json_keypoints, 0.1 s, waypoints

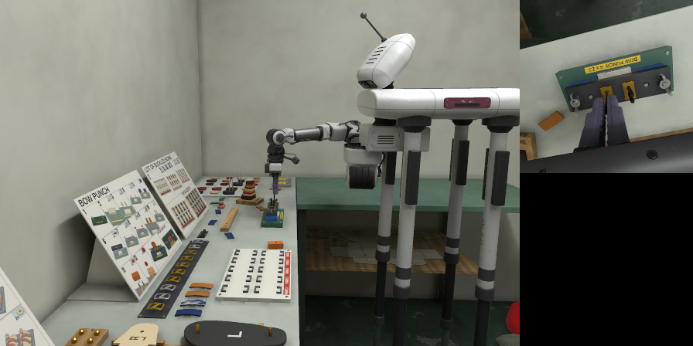R 558 -193 120, 1 0 -100, 0 100 0, 5. Base. Camera 481 1518 516, 8 -98 -18, -100 -8 -1
{"arm": {"points": [557.4, -193.1, 240.1, 558.5, -205.0, 120.0, 558.4, -180.3, 120.1]}, "base": [0.0, 0.0, 0.000]}

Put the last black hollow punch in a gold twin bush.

{"arm": {"points": [557.4, -193.1, 232.7, 558.6, -202.8, 112.6, 558.5, -182.8, 112.7]}, "base": [-0.2, -0.2, 0.000]}
